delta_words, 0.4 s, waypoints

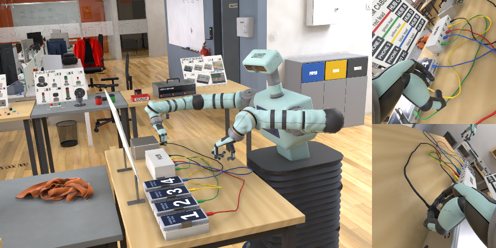R -152 661 1902, 0 100 0, 36 0 -93, 6, tips 15 26 91, 15 50 92, 6 38 53. L 117 564 1405, 0 100 1, 95 0 -32, 14, tips 14 -21 91, 14 -58 92, 5 -36 62. Base. Camera 696, -2 28 96, 100 5 0

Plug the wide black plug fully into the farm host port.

R left 4 down 1 cw 2 close 6t501517491i504484490m500499501 L right 0 close 1t500500500i500500500m500500500 B500500500
